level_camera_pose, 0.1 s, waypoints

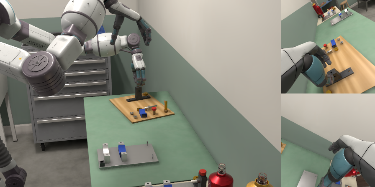R -51 369 1521, 0 100 0, 100 0 3, 119, tips 21 -14 152, 30 130 154, 6 130 155. L -27 767 2114, -1 100 1, -39 -1 92, 36, tips 21 -30 153, 33 -87 155, 9 -86 154. Camera 892, -1 37 93, 100 2 0
R487592630500600500600500503119t500500500i500500500m500500500 L493692778499600501461499592036t500500500i500500500m500500500

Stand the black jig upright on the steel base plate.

L494695778499600500461499592037m500499500
